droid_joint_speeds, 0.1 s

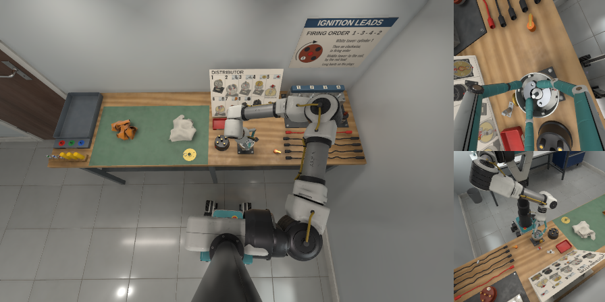R joints 104 16 -126 101 -102 73 136, 508 -95 905, 27 -32 -91, -59 69 -41, 33, tips 0 -23 200, 20 11 199, -20 12 199. Torso joints 423. Base. Camera 41 -2 1922, 36 3 -93, 6 -100 0

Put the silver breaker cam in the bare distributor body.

[0.00, 0.00, 0.00, 0.00, 0.00, 0.00, 0.00, 0.81, 0.000, 0.000, 0.000, 0.000, 0.000, 0.000, 0.000, 0.000, 0.000, 0.000, 0.000, 0.000, 0.00]
